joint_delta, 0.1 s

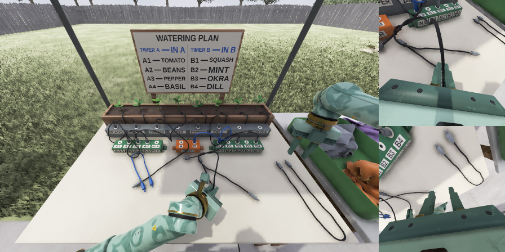R joints 89 69 -84 95 139 -120 93, 432 -403 181, -23 11 -97, -43 -90 0, 34. L joints 17 11 -65 119 14 -78 47, 351 -96 62, 56 -55 -62, -70 -71 -1, 4. Torso joints 313. Base. Head 0 43. Camera 159 -1 574, 73 0 -68, 0 -100 0

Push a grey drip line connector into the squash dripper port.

R501501500501501499501500 L500524519543551445507496 B500500500
